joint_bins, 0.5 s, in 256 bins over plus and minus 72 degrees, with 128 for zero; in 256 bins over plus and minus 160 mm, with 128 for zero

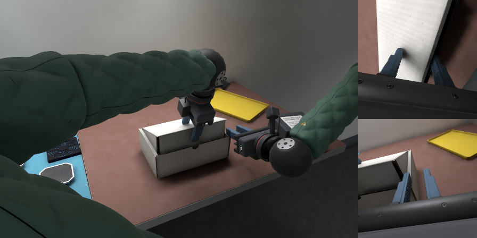R joints 104 19 -109 124 19 -98 112, 722 82 911, 97 -1 -23, -1 -100 0, 25. L joints 125 48 -119 116 92 -69 -27, 751 214 935, 33 -2 -94, -94 3 -33, 55. Torso joints 464. Base. Camera 219 493 1317, 79 -36 -50, -42 -91 0

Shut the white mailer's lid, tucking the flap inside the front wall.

128 128 128 128 128 128 128 58 126 126 130 122 145 118 120 166 128 128 128 128
